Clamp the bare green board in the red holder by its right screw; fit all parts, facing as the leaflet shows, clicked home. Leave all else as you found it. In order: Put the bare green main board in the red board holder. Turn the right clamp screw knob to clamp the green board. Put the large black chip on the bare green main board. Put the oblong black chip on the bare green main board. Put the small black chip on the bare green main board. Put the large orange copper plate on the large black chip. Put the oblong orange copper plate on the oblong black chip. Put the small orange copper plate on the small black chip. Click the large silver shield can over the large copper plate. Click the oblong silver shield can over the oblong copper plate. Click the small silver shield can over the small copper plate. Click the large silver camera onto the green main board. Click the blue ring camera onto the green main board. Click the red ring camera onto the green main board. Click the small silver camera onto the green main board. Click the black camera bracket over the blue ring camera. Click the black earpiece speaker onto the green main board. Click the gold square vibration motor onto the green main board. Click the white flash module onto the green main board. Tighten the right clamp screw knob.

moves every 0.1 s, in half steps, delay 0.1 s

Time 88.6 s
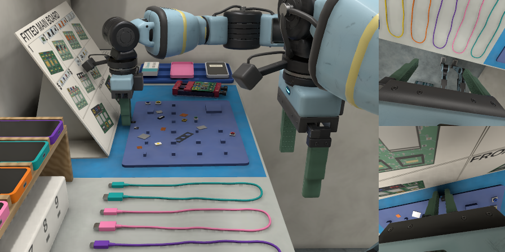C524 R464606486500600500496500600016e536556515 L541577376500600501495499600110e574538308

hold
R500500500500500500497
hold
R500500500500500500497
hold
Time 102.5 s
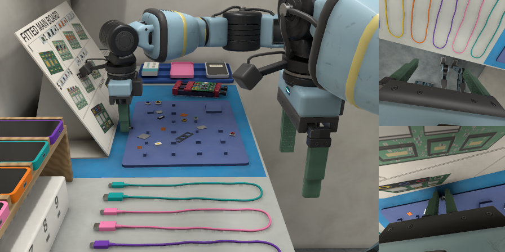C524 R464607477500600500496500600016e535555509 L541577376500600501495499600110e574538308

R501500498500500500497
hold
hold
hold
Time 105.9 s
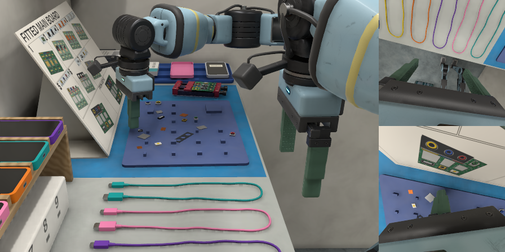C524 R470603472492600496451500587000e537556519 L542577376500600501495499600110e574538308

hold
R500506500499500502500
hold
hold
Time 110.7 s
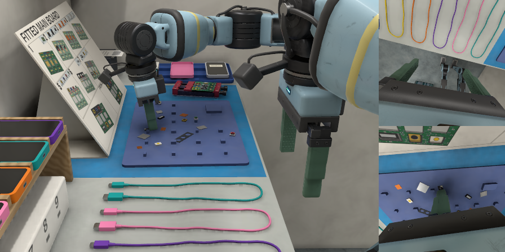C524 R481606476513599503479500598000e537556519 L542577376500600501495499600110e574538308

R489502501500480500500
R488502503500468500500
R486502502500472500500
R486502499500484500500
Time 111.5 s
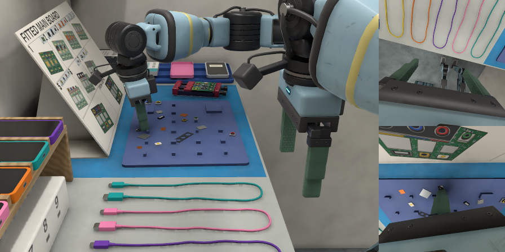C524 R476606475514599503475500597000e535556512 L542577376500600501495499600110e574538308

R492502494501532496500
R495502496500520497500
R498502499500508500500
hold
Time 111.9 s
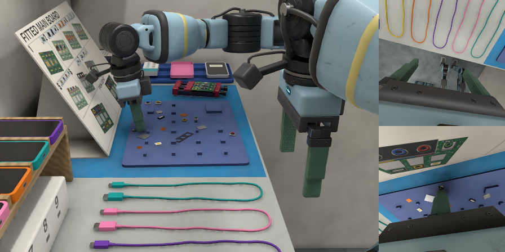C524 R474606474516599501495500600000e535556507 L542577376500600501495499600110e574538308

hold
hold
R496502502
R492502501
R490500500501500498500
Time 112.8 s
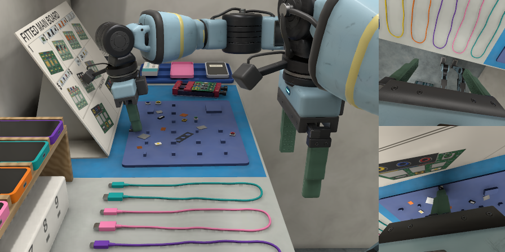C524 R472606474517599501496500600000e534555502 L541577376500600501495499600110e574538308

hold
R501496498
R498494499
R486492499500500510500
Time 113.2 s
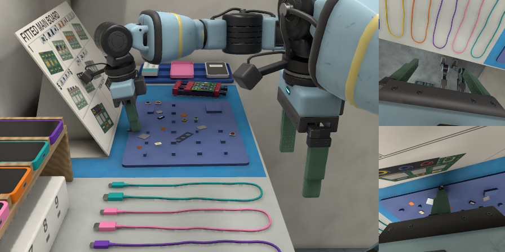C524 R472606474517599501496500600000e534555501 L541577376500600501495499600110e574538308

R473492499499500520525
R467494499500500523500
R469500501498500522500
R481502498
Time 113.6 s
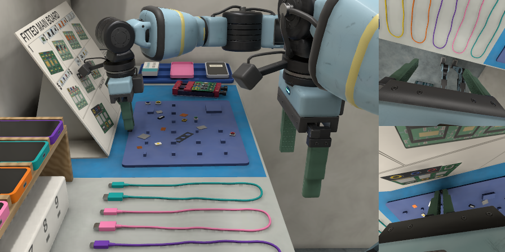C524 R468604474508600501496500600008e534554504 L541577376500600501495499600110e574538308

R493502499499500504500e500496503
Re500492500
hold
hold
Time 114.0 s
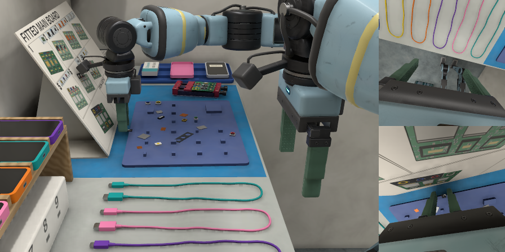C524 R464604473500600500496500600025e534553505 L541577376500600501495499600110e574538308

hold
hold
R500504503500500500491
R502508504
R502510504
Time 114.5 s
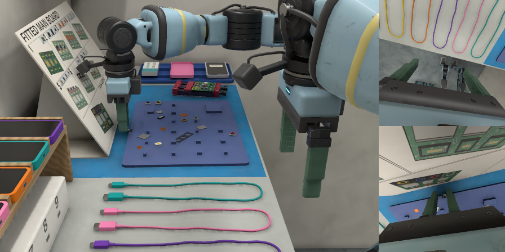C524 R464604473500600500496500600016e534554506 L542577376500600501495499600110e574538308

R502508501
R500506500
R500504500
hold
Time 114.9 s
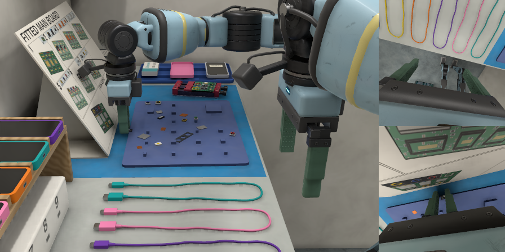C524 R465606474500600500496500600016e534555506 L541577376500600501495499600110e574538308

R503500500
R503500500
hold
hold
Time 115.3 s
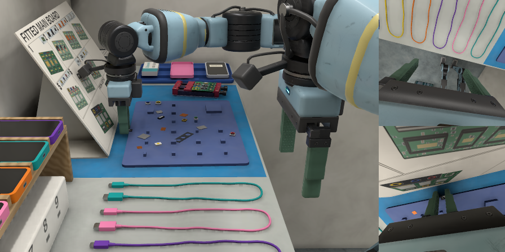C524 R465606474500600500496500600016e535555507 L541577376500600501495499600110e574538308

R503500500500500500497
hold
R502500501501500498497
hold
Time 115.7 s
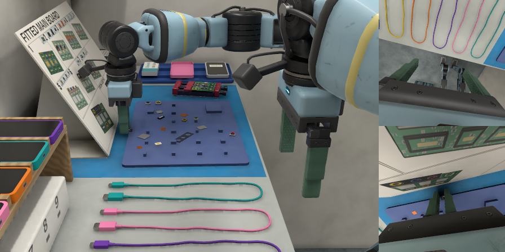C524 R465606474499600500496500600013e535555507 L541577376500600501495499600110e574538308

R503500500500500500497
hold
R503500500
hold
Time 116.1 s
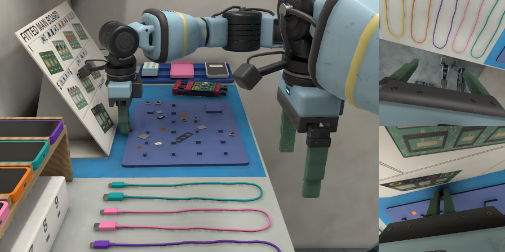C524 R465606474499600500496500600010e535555508 L541577376500600501495499600110e574538308

hold
hold
R503498500
R503494500
R503484500
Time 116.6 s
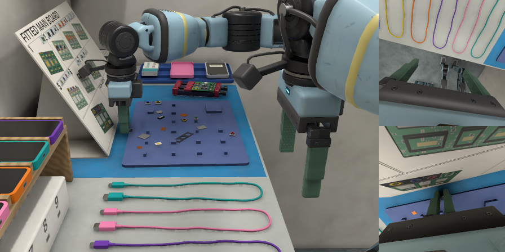C524 R465606474499600500496500600010e535555508 L541577376500600501495499600110e574538308

R503478500
R500486500
R500496500
hold
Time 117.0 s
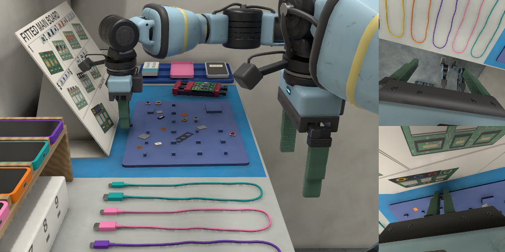C524 R465603474499600500496500600010e535553507 L542577376500600501495499600110e574538308

hold
R512478520500494500500
R528460542500486500500
R546468570498470499500
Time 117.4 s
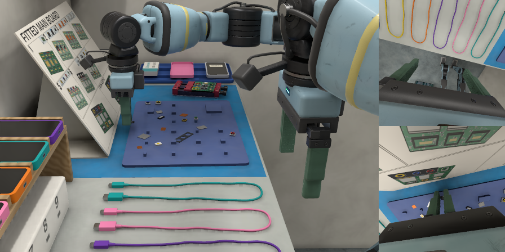C524 R467600477499600500493500600010e535553510 L541577376500600501495499600110e574538308

R560488589500452497500
R568498600500442497500e548500626
R571500603498440499500
R573500604500438497500
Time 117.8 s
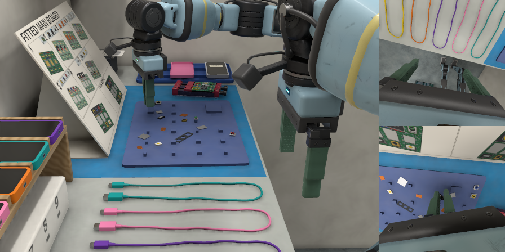C524 R479597496499600500459500591010e542552535 L541577376500600501495499600110e574538308

R573500604500438497500
R573500604500438497500
R573500604500438497500
R570500602500440497500e587498574
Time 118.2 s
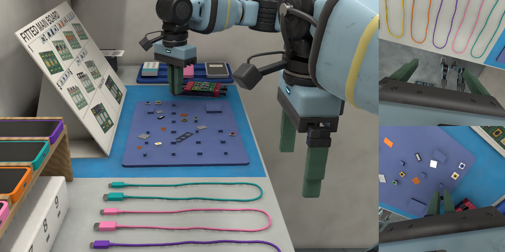C524 R495597518499600500423499563010e558553557 L541577376500600501495499600110e574538308

R568502600500442497500e588498565
R561500590498446499500e578496552
R553504575498454499500
R539508557498470499500
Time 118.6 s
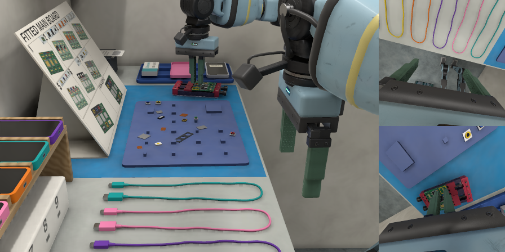C524 R509597539500600500404500526010e576553571 L542577376500600501495499600110e574538308

R526514538501484498500
R513512518501492498500
R503506505
hold
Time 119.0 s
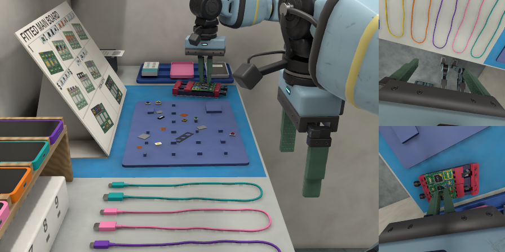C524 R514599546500600500401500515010e584554576 L541577376500600501495499600110e574538308

hold
hold
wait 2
R500502500
R500504500
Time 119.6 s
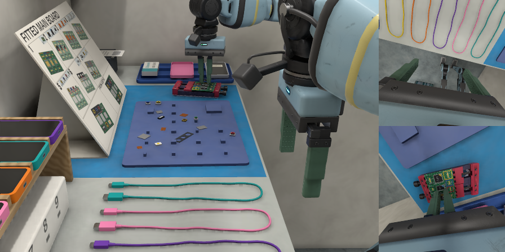C524 R513600546500600500401500515010e584554575 L541577376500600501495499600110e574538308

R500506500
R500506500
R500504500
R500504500
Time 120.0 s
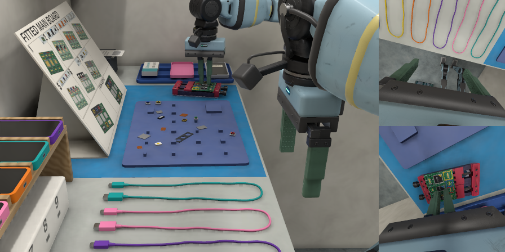C524 R513601546500600500401500515010e584554575 L541577376500600501495499600110e574538308

hold
hold
hold
R498498499
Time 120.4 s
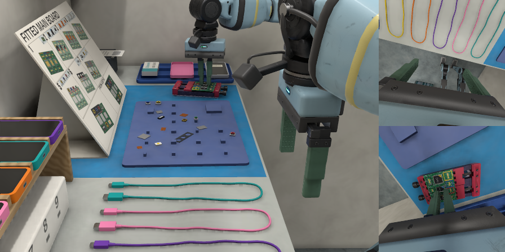C524 R513601546500600500401500515010e584554575 L541577376500600501495499600110e574538308

R498498496500502500500
hold
hold
R500502500
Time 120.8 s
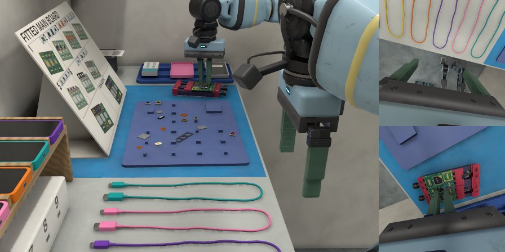C524 R513601545500600500401500516010e584554575 L541577376500600501495499600110e574538308

hold
hold
hold
hold
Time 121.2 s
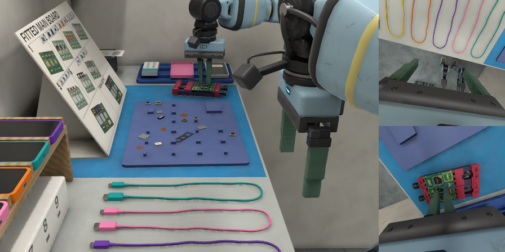C524 R513601545500600500401500516010e584554575 L541577376500600501495499600110e574538308

R500500500500500500505
hold
hold
hold
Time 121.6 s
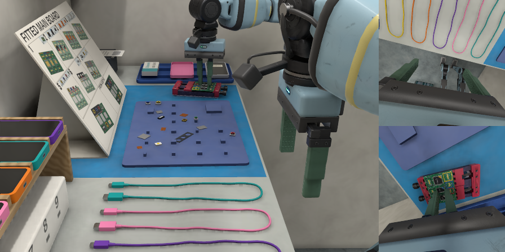C524 R513601545500600500401500516015e584554575 L541577376500600501495499600110e574538308

hold
hold
R500498500500500500508
R500490500
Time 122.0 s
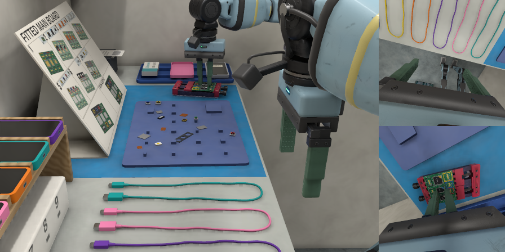C524 R513601545500600500401500516015e584554575 L541577376500600501495499600110e574538308

R500480500
R500484500
hold
hold
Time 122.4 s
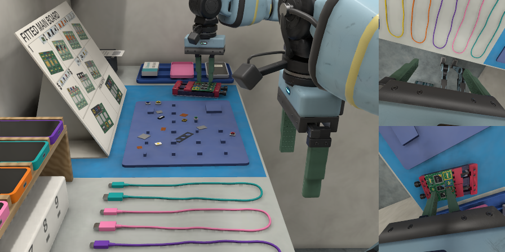C524 R513598545500600500401500516023e584554575 L541577376500600501495499600110e574538308

hold
R500500500
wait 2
R500500503500522500491
R499500504502546501500
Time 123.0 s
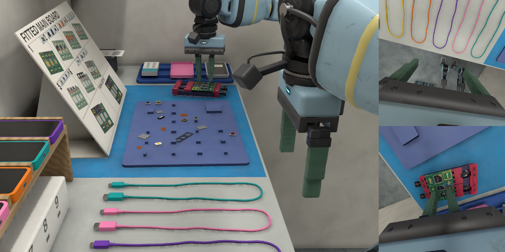C524 R513598545500600500402500518022e584554575 L541577376500600501495499600110e574538308

R501502506502564501500
R501502506500574500500
R502502507500580500500e506496502
R502502507502582501500
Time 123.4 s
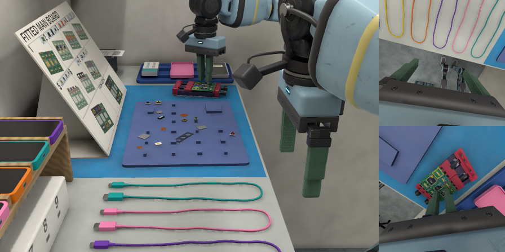C524 R513598547500600500422500562014e584554575 L541577376500600501495499600110e574538308

R501502506502582501500
R501504506500580500500
R501502506500576500500
R502502507500570500500
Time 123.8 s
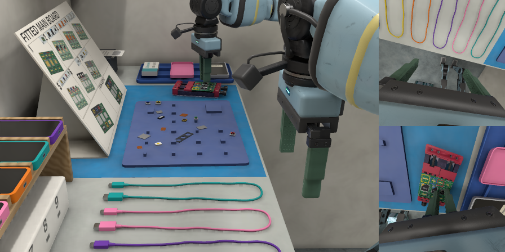C524 R513599548500600500464500593014e585554576 L541577376500600501495499600110e574538308

R501502506502558501500
R500504503502546501500
R502510501500530500500e502496501
R502514501500516500500
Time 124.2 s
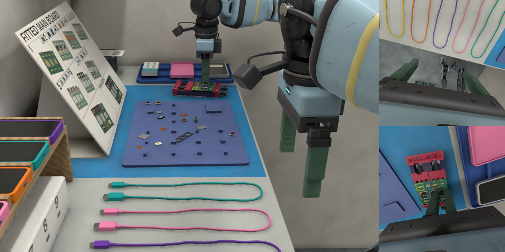C524 R514600549500600500511500599014e585554576 L541577376500600501495499600110e574538308

R500508500500506500500
R500504500
hold
hold
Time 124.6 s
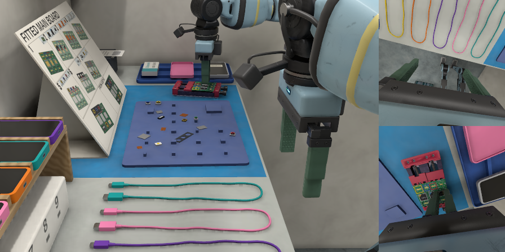C524 R514601549500600500516500599014e586554576 L542577376500600501495499600110e574538308

hold
R500502500
R500500500500500500497
hold
hold
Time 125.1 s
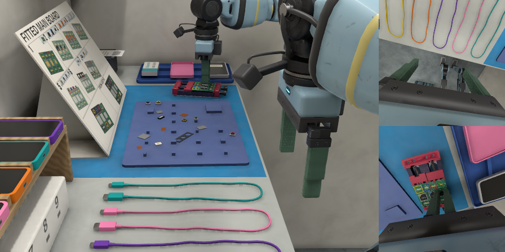C524 R514601549500600500516500599011e586554576 L541577376500600501495499600110e574538308

hold
R500500500500496500500
R500500500500484500500
R500500500500470500500
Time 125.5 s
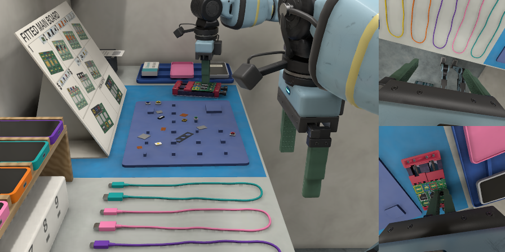C524 R514601549500600500515500599011e586554576 L541577376500600501495499600110e574538308

R500500500500462500500
R500500500498462499500
R500500500498462499500
R498500499500462500500
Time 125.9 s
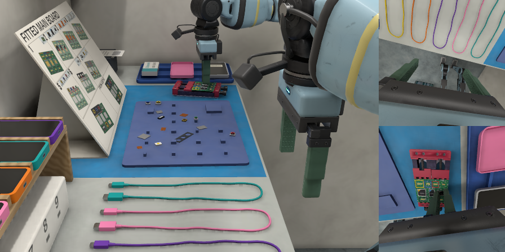C524 R514601549500600500487500599011e586554576 L541577376500600501495499600110e574538308

R498500499500462500500
R500500500500464500500
R500500500500478500500
R501500498500496500500
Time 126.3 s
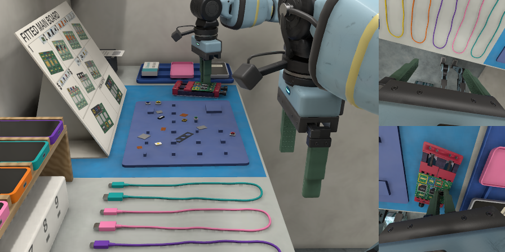C524 R514601549500600500462500593011e586554576 L541577376500600501495499600110e574538308

R501500498500516500500
R501500498500530500500
R500500500500538500500
R500500500501540498500
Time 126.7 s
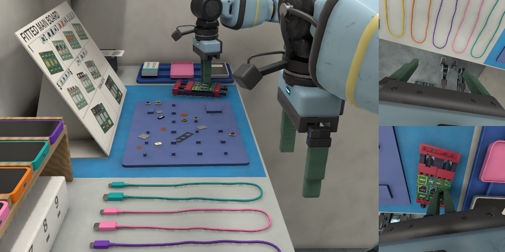C524 R514601549500600500474500596011e586555576 L541577376500600501495499600110e574538308

R500500500501538498500e502490501
R500500500502538501500
R500498500502538501500
R500500500500534500500
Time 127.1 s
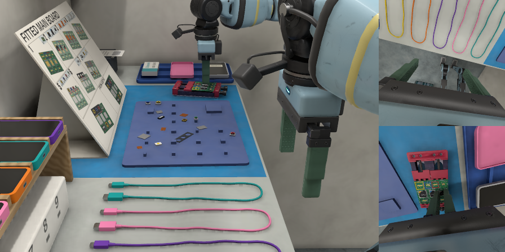C524 R514601549500600500499500600011e586553576 L541577376500600501495499600110e574538308

R500500500500522500500
R500500500500508500504
hold
R500498500500498500509
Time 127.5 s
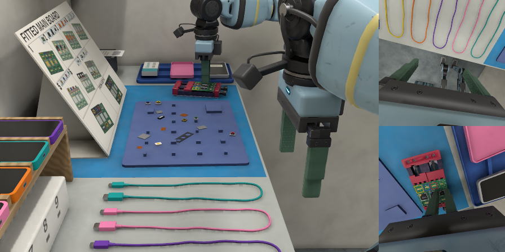C524 R514601549500600500516500599015e586553576 L541577376500600501495499600110e574538308

R500490500
R500484500500500500500
R500486500
hold
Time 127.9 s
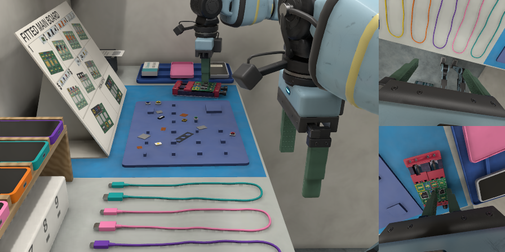C524 R514599549500600500516500599024e585553576 L541577376500600501495499600110e574538308

hold
hold
hold
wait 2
R491492473499486502500
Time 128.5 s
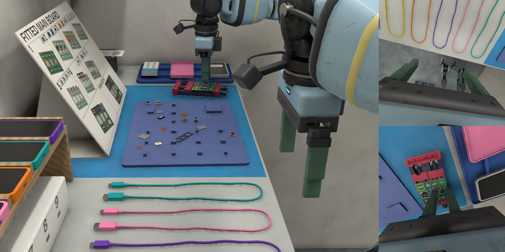C524 R514598549500600500516500599024e585553576 L541577376500600501495499600110e574538308

R481486441499470504476
R470488409501448506500
R466496391499428507500
R464500384497420508500
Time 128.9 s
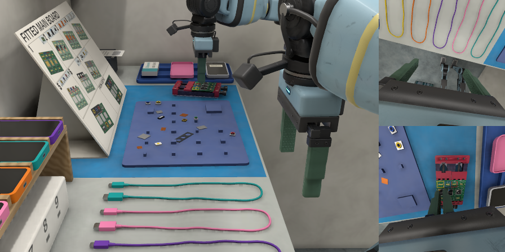C524 R509596534497600500487500599000e579553573 L542577376500600501495499600110e574538308

R464500384495420506500e434500458
R464502384495420506500e437498454
R465500390494424508500e440502450
R469502404493432505500e446504449
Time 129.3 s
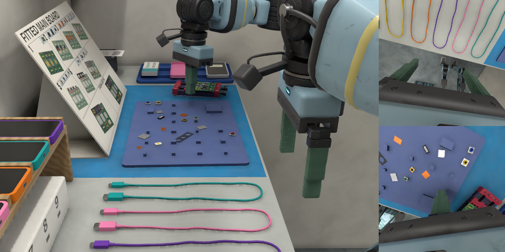C524 R502596509493600494433500574000e565553564 L541577376500600501495499600110e574539308

R476512422495446503500e457506458
R486526448496466502500
R491528473499486502500
R496518492499496502500
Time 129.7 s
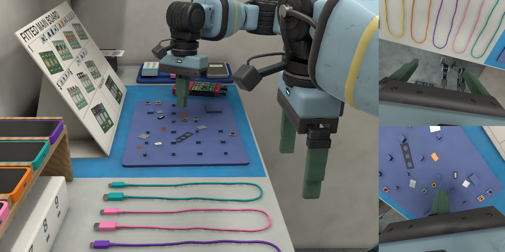C524 R497599495494599489412500548000e555555555 L541577376500600501495499600110e574539308

hold
R500502500
hold
R500500500
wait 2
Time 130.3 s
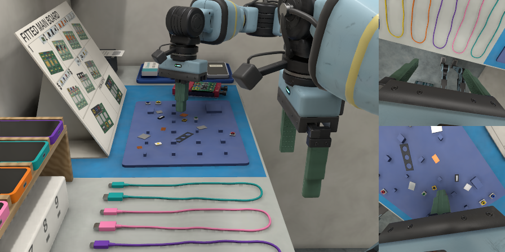C524 R497601494494599488411500546000e555556554 L541577376500600501495499600110e574538308

hold
R498512499500502500500
R496524499500504500500
R496524499
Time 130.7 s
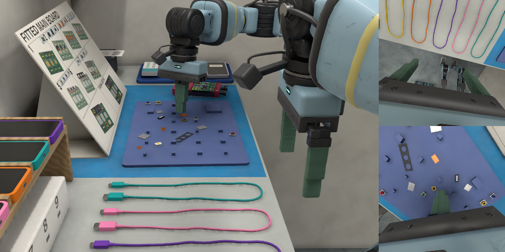C524 R497602494494599488412500547000e555557554 L542577376500600501495499600110e574538308

R498518499500502500500
hold
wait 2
R502502504
R505502509500498500500
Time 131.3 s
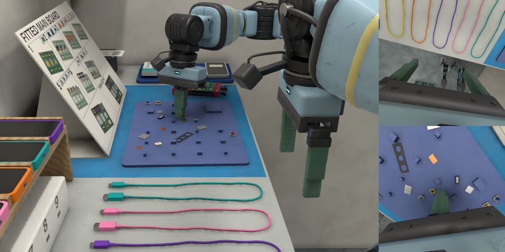C524 R496606494493599489412500548000e555558554 L542577376500600501495499600110e574538308

R508502512500490500500
R510502513500478500500
R510502510500470497500
R509502507500466497500
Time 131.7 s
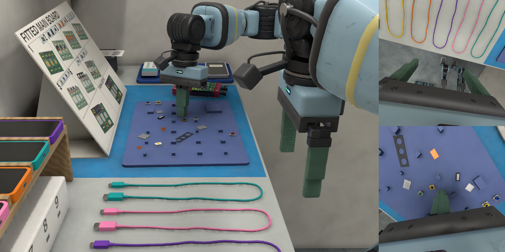C524 R498606496494599488409499541000e556558556 L542577376500600501495499600110e574538308

R508502509500464500500
R510502513500464500500
R510502513500464500500e508492509
R507502513500466500500e505496504
